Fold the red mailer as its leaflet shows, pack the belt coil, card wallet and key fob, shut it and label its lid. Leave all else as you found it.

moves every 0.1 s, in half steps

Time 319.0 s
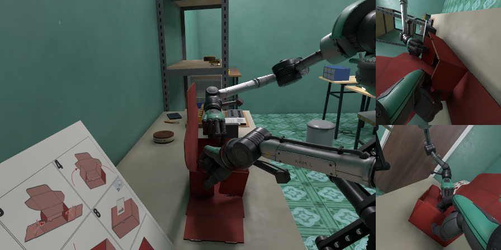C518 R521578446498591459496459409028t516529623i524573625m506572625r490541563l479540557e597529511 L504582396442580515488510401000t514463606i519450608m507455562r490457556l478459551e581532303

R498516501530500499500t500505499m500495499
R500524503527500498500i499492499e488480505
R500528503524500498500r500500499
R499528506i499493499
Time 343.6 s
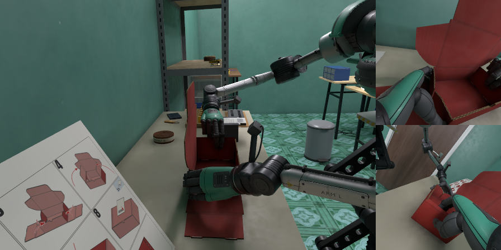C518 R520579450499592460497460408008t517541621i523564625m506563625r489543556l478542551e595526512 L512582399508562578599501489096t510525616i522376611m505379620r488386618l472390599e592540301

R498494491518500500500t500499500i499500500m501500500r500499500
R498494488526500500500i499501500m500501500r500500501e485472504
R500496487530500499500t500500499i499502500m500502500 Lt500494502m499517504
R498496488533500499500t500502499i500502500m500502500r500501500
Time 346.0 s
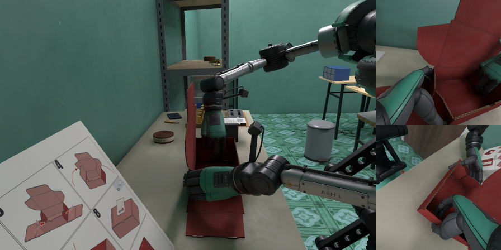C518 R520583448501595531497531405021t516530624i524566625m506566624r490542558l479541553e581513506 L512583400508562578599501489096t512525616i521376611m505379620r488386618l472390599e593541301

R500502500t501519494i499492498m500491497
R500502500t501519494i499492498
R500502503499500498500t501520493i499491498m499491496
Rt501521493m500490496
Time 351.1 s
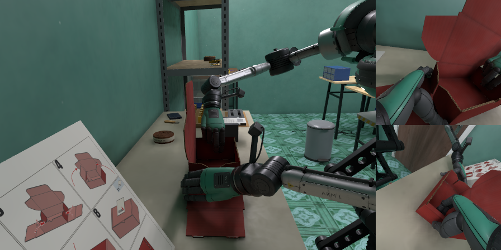C518 R520581449499600502498502400007t516535623i522557623m506556622r489544556l478542551e589517512 L512583400508562578599501489096t515532611i521375611m504374612r487373608l471378587e593540301

R498502504487502497500
R499500506480502498500
R499500506477502498500
R499498506477502498500
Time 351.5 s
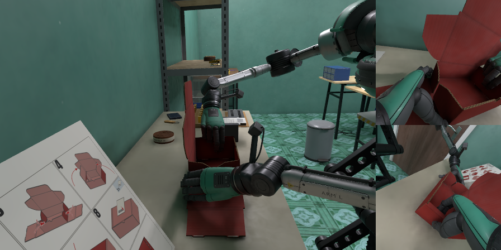C518 R519581450499600493499493400007t516534624i522557623m506556622r489544556l478542551e590519512 L512583400508562578599501489096t515532611i521375611m504374612r487373608l471378587e593540301

R499498506477504498500t501539477i500490496m499491495 Li500500501
R499498506476504499500t501540477m499492495e512510505
R501498504477504498500
R501500504480504498500i498491497
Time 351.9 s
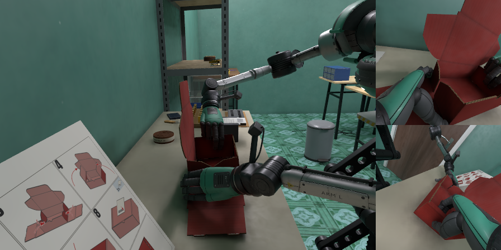C518 R519580450498598482499482402007t516534624i523557623m506555621r489544557l478542551e592520513 L512583400508562578599501489096t515532611i521374611m504374612r487373608l471378587e593540301

R503506503
R501510502495502497500m500493496 Ll499501502
R501512502t501541476i499491496
R501514502 Li501502501
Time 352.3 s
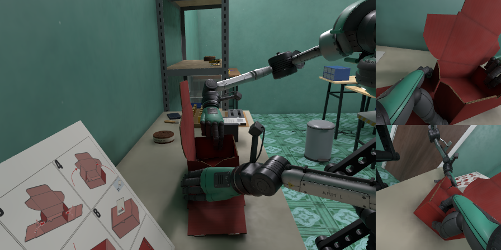C518 R519580450498598478499478402007t516534624i522557623m506555621r489544557l478542551e593521513 L512583400508562578599501489096t515532611i521374611m504374612r487373608l471378587e593540301

Ll499501501
Ri499492496
Rm499493497 Ll498500500
hold
Rt500541476 Ll498499499
Li499500500
hold
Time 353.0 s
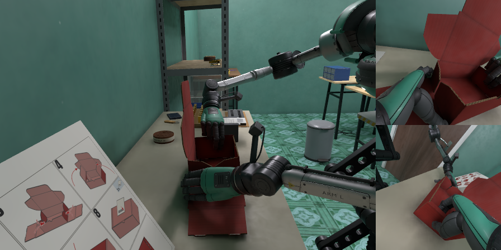C518 R519580450497598478499478402007t516534624i522556623m506555622r489544557l478542551e593521513 L512583400508562578599501489096t515532611i521375611m504374612r487373608l471378587e593540301

R499516498498504494500
R499518498502504493500
R499520496505504493500i499493497
R498522494504502492500
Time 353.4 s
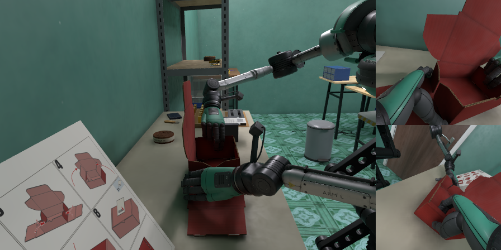C518 R520580450497598482498482402006t516534624i522556623m506554622r489544556l478542550e593521513 L512583400508562578599501489096t515532611i520375611m504374612r487373608l470377587e593540301

R496524495504502492500t505539478i499489495m499491495 Li501500500
R496526495502502493500 Ll498501501
hold
R497522497l500500501
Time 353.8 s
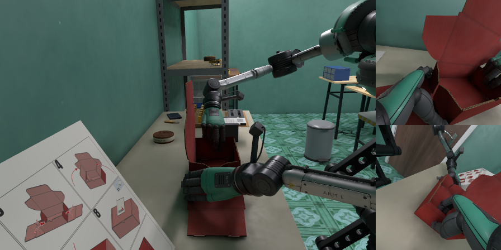C518 R519581449496599487499487401005t516533624i523554622m505553621r490544555l478542550e592520513 L512583400508562578599501489096t515532611i521374611m504374612r487373608l470378587e593540301

R496522498497502490500 Ll499501501
Li501501501
hold
hold
R497520500504502492500
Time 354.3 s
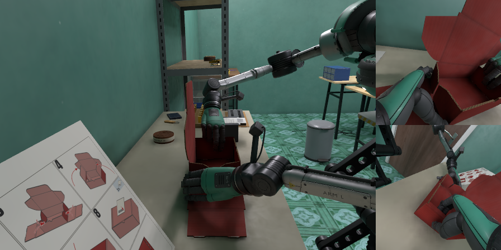C518 R519581449497599487499487401005t516533624i523554622m505553621r490544555l478542551e592520513 L512583400508562578599501489096t515532611i521374611m504374612r487373608l470379588e593540301

R498520501512502493500
R497520500516502492500 Li500501500l499500499
R497520500516502492500 Ll500500499
R499520498515502490500
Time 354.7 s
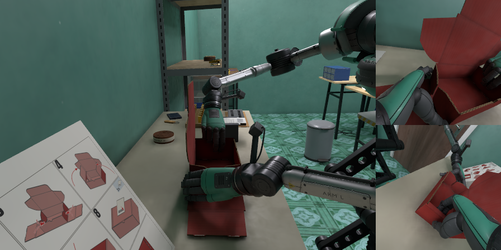C518 R519582450496600500498500400003t516535623i523554622m505553620r490543554l478542551e590518512 L512583400508562578599501489096t515532611i521375611m504374612r487373608l470380589e593540301

R497520497515502490500 Ll499498497
R499522498516502492500 Ll499497496
R500524497518502493500e482490484 Ll499497497
R502526499519500495500 Li500501501l500498497
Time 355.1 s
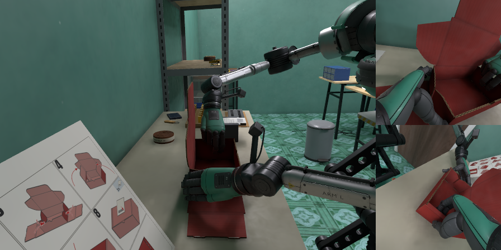C518 R519582449498599512497512401003t516536623i523555622m505554620r490543554l478542551e586515510 L512583400508562578599500489096t515532611i521374611m504374612r487373608l470380589e593540301

R500526500517500496500 Ll500498498
R501524502512500495500
hold
hold
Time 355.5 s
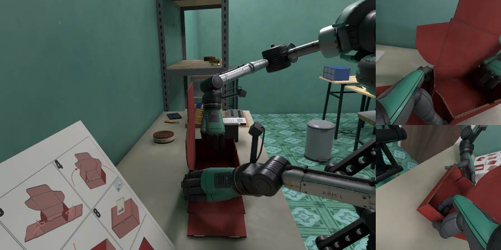C518 R519583449499598520498520402003t517536623i523554621m505554620r490543555l478542551e584514508 L512583400508561578599500489096t515532611i521374611m504374612r487373608l470378587e593540301

R500516503500498497500t503529486i498493497m500494497 Lt501497502m500503502r500503502l501503503
R500508503500496497500t501510496i499498499m500498499 Lt501491506m500509507r500509507l501507507
R500504503t500499500i501500500m500501500r500499500 Lt500488508m500512509r500512509l501510509
R498500501i501500500r500500499 Lt500493505m500503502r500504503l501503503
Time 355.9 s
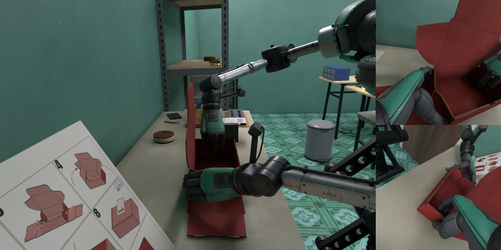C518 R519582449500598520499520402005t517535623i523556622m505554620r490543555l478542551e584514508 L512583400508561578599501489096t515528614i521375611m504378617r487381615l471385594e593540301

R500494503497500500500r500501500 Lt500500499i500503501m500499497
R501486502492500499500r500501500 Lt501498500i500504502m499500497
R501480504484500500500t498500501i500508504m501508505r500497511l501497508 Lm499502499
R501478504476500499500t499506499i500506503m501506504r500497510l501498507 Lt500493504i500505504m500504502r500502501l500502502
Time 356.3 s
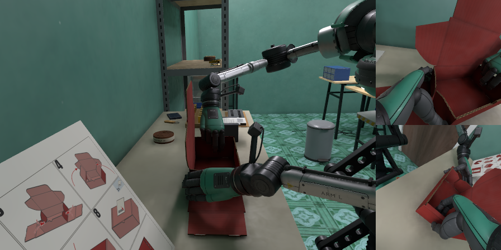C518 R519580450500599514499514401011t516532624i524559623m505557622r490542557l478541553e585514509 L512583400508562578599500489096t515527614i521377612m504378615r487381614l472384594e593540301

R501480504469500500500t500511497i499501500m501501501r500499504l501499503 Lt500492504i500506504
R499482506463500499500i499495498m500495498r500500497l501501498 Lr500502502
R499490506463500499500t501510497r500500497 Lt501491504i499507504m500503502r500502501l500501501
R499496506465500498500t501510497i499496499m500496498r500501497l501501498 Lr500501501
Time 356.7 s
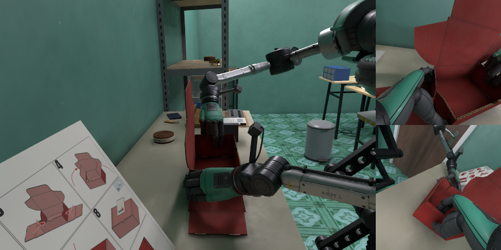C518 R519576450500599489500489401011t516533624i523560624m506559624r490541561l479540555e590518512 L512583400508562578599500489096t515525615i521378614m504381616r487383616l472386595e593540301

R501504504473500499500t501511497i499496499m500496498r500501497l500501498 Lr500501501l500501501
R501512502484500500500l500500498 Li500507503m500503501r500501501l500502501
R500518500i500497499r500501497l500500498 Lt501492504i500507504
R500518497t501509498m500497499l500501498e497502497 Lm500504502r500501501
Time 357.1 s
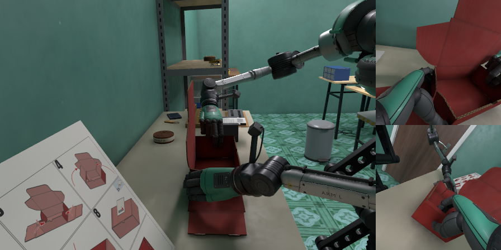C518 R519578451500597476499476403010t516534624i523560624m506558623r490542558l478541553e592521512 L512583400508562578599501489096t515525616i522379614m503381617r488385617l472389597e593540301

R500518497t501508498i500498499
R500518497t501508498i500499500m500498499r500501499l500501499
R500520497t500506499m500499500
R500522497t500505499i500500501m499500500
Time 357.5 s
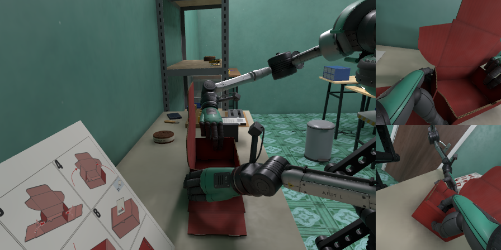C518 R519580450499597475500475403010t517533624i523560624m506558623r490543556l478542551e592522512 L512583400508562578599501489096t515524616i522378614m503381618r488385618l472389597e593540301

R500522497t500505499r500499501
R502522499t499505498i500502500m500503501r500499502l501499501
R502522499t498504499i500503500r500498503l501499502
Rt498503499r500498504l501499503 Li498508503m501504501
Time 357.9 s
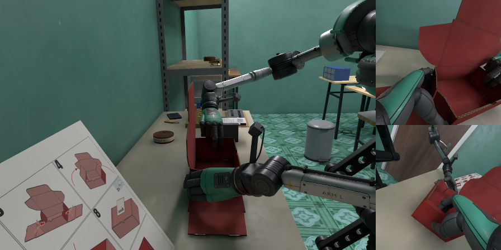C518 R519580450498597476500476403014t517532624i523562625m506560624r490543556l478541552e592522512 L512583400508562578599501489096t515524616i522378614m503381618r488385618l472389597e593540301

Rt499506498i501500500r500498505
Rt499511497i500497499m500497499r500499503
Rt500513496i499495499m500496499r500500501l500500499
Ri499496499r500501500l500501498
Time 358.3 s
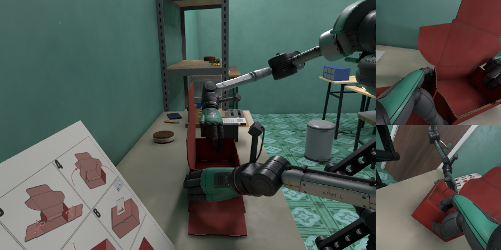C518 R519580450497597475500475403012t517533624i523561624m506560624r490542557l478541554e592522512 L512583400508562578599501489096t515524616i521379614m503381617r488385618l472389597e593540301

Rt499513496 Lt502493502i499507504
Rt499512497r500500499
Rt499511497i500499500l500500499
Rt499510497m500500499 Lt501495502i499509504m502505502
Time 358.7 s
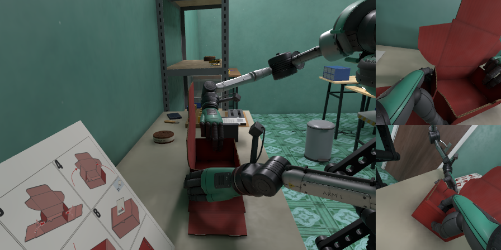C518 R519580450498597476500476403011t517533624i523560624m506558624r490544556l478542552e592522512 L512583400508562578599501489096t515523616i521377614m503381617r488385618l472389597e593540301

R501516502t499509498i500501500m500501500
R504514507t499508498
R504514507
R504516505i500499500m500499500
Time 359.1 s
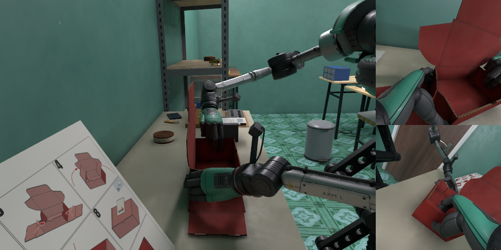C518 R519580451498597476500476403012t516533624i523561624m506560624r490544556l478541551e592522512 L512583399508562578599501489096t516524616i522378614m504381617r488385618l472389597e593540301

R504520505i500498500
R504526505
R504530505
R504530505t499507498i500501500m501500500r500499500
R504532505t499506499m500501500r500499501
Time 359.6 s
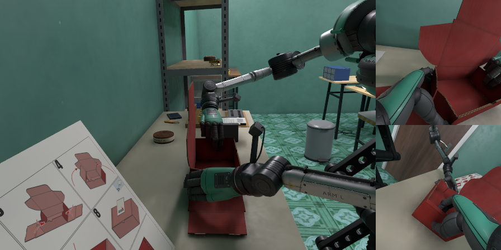C518 R519580451498597476501476403012t517533624i523561625m506560624r490544556l478541551e592522512 L512583399508562578599501489096t516524616i522378614m504381617r488385618l472389597e593540301

Rt499505499r500498502l501500501
Rt499506499
Ri500499500m500499500
Rt499506498
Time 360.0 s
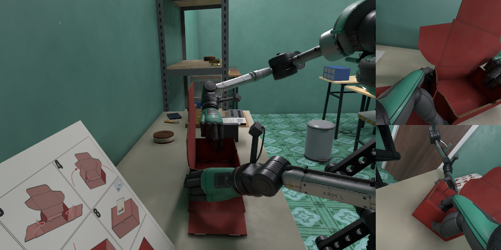C518 R519581451497597476501476403013t517533624i523562625m506561624r490544556l478541552e592522512 L512583399508562578599501489096t516524616i522378614m504381617r488385618l472389597e593540301

hold
Rt499505499
Rt499505499r500498502l501499501
R504530505r500499502 Lt498496502
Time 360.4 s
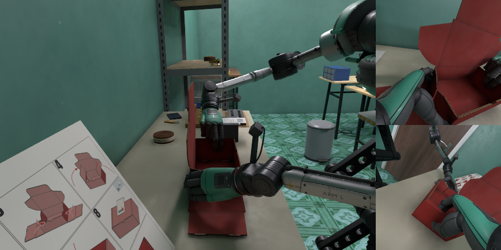C518 R519581451497597475501476403013t517533624i523562625m506560624r490544556l478541552e593522512 L512583399508562578599501489096t516524616i521378614m504381617r488385618l472389597e593540301

R504522505t500502499r500500501l500500501 Lt500498501i499504502m500502501
R504512505t500499500i500501500m500501500l500501499 Lt501500500i500499500m500499500
R503498503l500501499 Lt499501499i500499499m500499499r500499499l500499499
R503484503t500498500i500502500m500502500 Lt500502498i500499498m500498498r500498498l500498498
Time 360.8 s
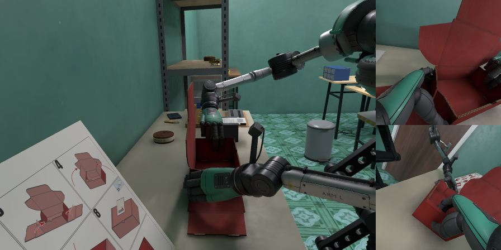C518 R519580451499597476500476403015t516532624i523564625m506562625r490544557l478541552e593522512 L512583400508562578599500489096t516525616i522376613m504379617r488385617l472388596e593540301

R503460500506500498500t500498500i500502500m500502500 Lt498503498i500499498m500498498r500497498l500497498
R503436497514500499500t500497500i500503500m500503500e494460515 Lt499504497i500498498m500496497r500495497l500496497
R506432482522506498500t499495500i500506500m500506500r500500502l500500502 L499496480t500511490i500494495m500491493r500486489l498489489
R511442466524512498500t499495500i500506500m500506500r500497504l501498505 L496496454t501508492i500495496r500488490l497489489
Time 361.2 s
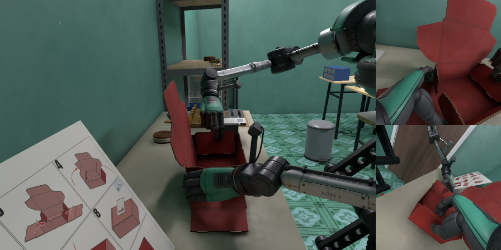C518 R520569450500599485498485401025t516527625i523568625m506566625r490544558l478542552e592515515 L512583399508562578599500489096t514531611i522372609m504374613r487378612l472382591e593540300

R516460450526518497500i500502500m500503500r500498504l500499504 L498488437500498500500t501505495i500498498r500491492
R517480442526522497500t499499500i500499500 L501482432500496500500
R514508447520518499500r500498503l500500502 L509462436500494500500l500499499
R508538462510510500500r500498504 L520440442502492499500
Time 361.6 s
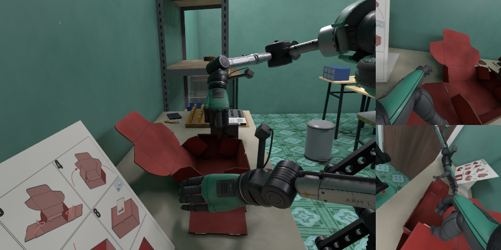C518 R522564441500600501486501401031t515524625i523570625m506570625r490541562l478540556e589510514 L512580386506562578600501491096t515536606i522370607m504369609r487369605l470376584e596529291

R504554476503504500500 L523428453
R501560486r500500502l500500501e493518485 L521430462500498500500
R501556494t500493501r500501501e497514490 L512452477
Rt500492501 L502480493
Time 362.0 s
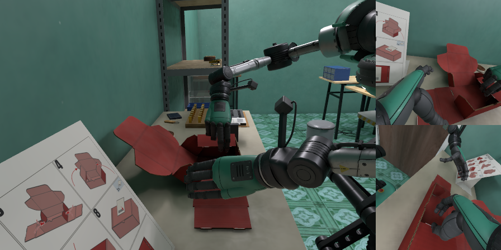C518 R522572435500600504482504402025t516529623i523569625m506569625r490540566l478540558e586512511 L516564376503562579600501495096t515536606i522370607m504369609r487369604l469375583e601515283

R502526506t499492502 L498498501
Rt499491502l501499501
Rt498490503
Rt498490503 Lt500499501i499502502m500503501
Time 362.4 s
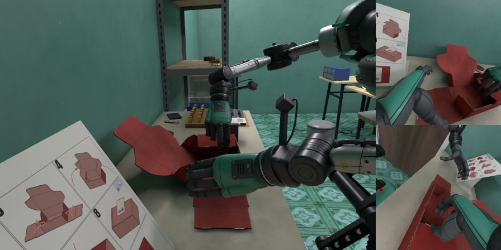C518 R522573435500600505482505402026t516528623i523569625m506569625r490540566l479539559e586512511 L517564376504561579600501495096t515536606i522370607m504369609r487369604l469375583e601514283

Rt498489503 Lt500494506i497508507m500520506r500511506l500503504
Lt501487512i495516513m501563498r500555508l501524518
Rt498488502 Lt499481514i495520514m502576477r501584482l506566516
Rt498487502 Lt502483510i497517509m502559462r502571457l509580484
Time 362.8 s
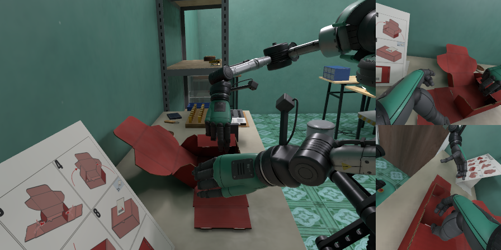C518 R522572435500600505482505402027t516528624i523569625m506569625r490540566l479539559e586512511 L517564376504561579600501495096t516524618i517385619m504431607r488426611l471405603e601514283

Rt497487502 Lt501488505m502525470l508556460
Rt497486502 Lt500494502r501506479l503520465
Lm500502494r501501493l500502483
Rt497485502 Lt499500500r501501496l501500494
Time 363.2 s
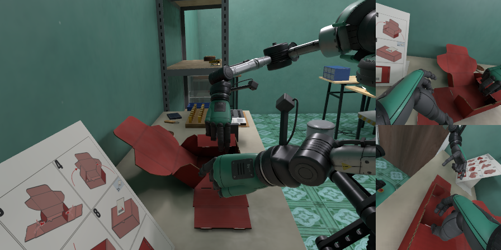C518 R523572434500600505482505402027t516527624i523569625m506569625r490540566l479539559e586512511 L517564376504561579600501495072t516512623i516395623m506456576r490459569l478461564e601514283

Lr500500498l501500496
Rt497484502 Lr500500498
Rt497484502
Rt497483502
R500524510t497479501i500504500m500504500 L495500504497502500500t500491501i500510502
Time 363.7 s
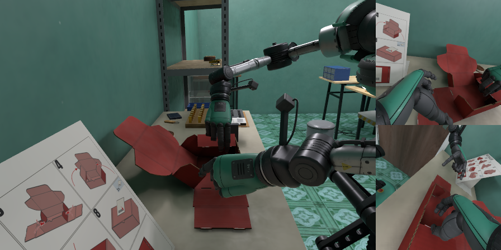C518 R523572434500600505482505402028t515526624i523570625m506570625r490540566l479539559e586512511 L517564375504561579600501495071t515512623i516395623m506457574r490460566l479461560e601514283

R500508510499500498500t497476500i500505500m500505500 L490500510491510508500t500486502i500516501
R499492508499502498500t497476500 L487498519486518517500t500485499i500518494
R497476497497506500500 L488498523482522520500t500487493i500514487
R497468484497510500500t500497500 L489496522482524522500t500488485i501512484
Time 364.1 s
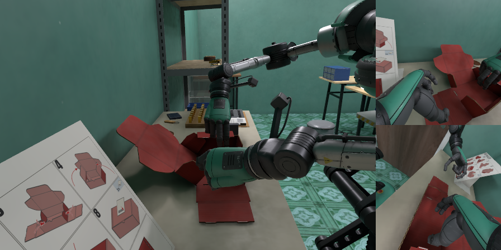C518 R522569434501600505479505402057t512502624i523574625m506574625r490540566l479539559e586511511 L514564379506570571597511481040t516492620i516418615m506457574r490460566l479461560e598518285

R500480474497512500500t502508500 L491496520482524522500t501490485i501510490
R498494473498512501500t502515500 L490498519481524521500t501490489i501508495
R499502483500508500500t502514500 L489498522481524521500t500495495i500503499
Rt501509500 L489496522482524522500t500497498i500503500
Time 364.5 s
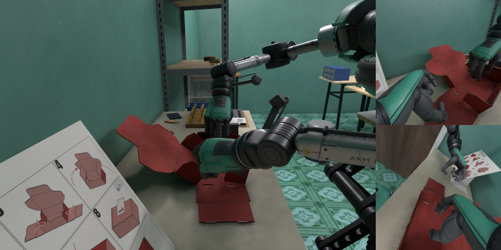C518 R522568429501600504472505404043t515516625i523574625m506574625r490540566l479539559e585511510 L512564383505580559589523461025t516482607i517427608m506457574r490460566l479461560e594522288

L489498522481524524500t500497500i499500500
L491498523481524524500t500495499i501505498m500500499r500500499l500500499
L491498523481524521500t500498500i500501500m501500500r500501500l500499500
L491498520481524521500t500498499i500503499r500500499
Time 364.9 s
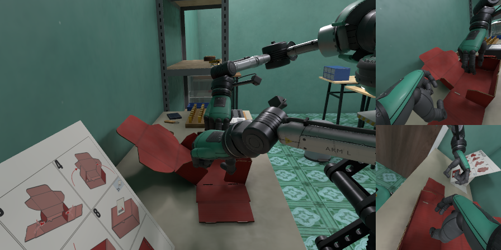C518 R522568430501600504472504404041t515519625i523574625m506574625r490540566l479539559e585511510 L510564388500589547576530442020t516478606i517430607m506457574r490460566l479461559e589525292

L491498520482524522500t501492498i501507498m500500497r500499498l500500498
L491498520482524522500t501500500i500498500m499500500r500500501l500501500
L489498522481524521500t500502501r500500501
L489496522481524521500i499495502m500500502
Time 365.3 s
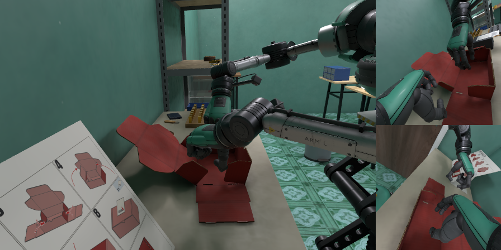C518 R522568430501600504472504404040t515519625i523574625m506574625r490540566l479539559e585511510 L507563392493594534559532425019t517477606i517429607m506457574r490460566l478461559e584527297

L492498522482524522500
L492498522482524522500
L492498522482524522500
L492498522482524522500
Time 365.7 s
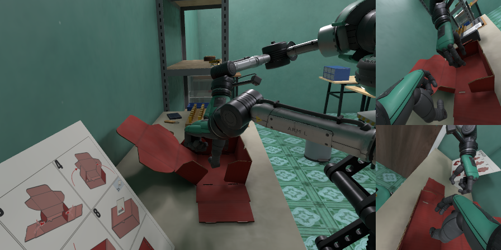C518 R522568430501600504472504404040t515519625i523574625m506574625r490540566l479539559e585511510 L505563396482595524538529412020t517478606i517429608m506457574r490460566l478461560e579528301

L491500520481524521500
L492500519479524522500
L494498521482524522500
L492500522482524522500
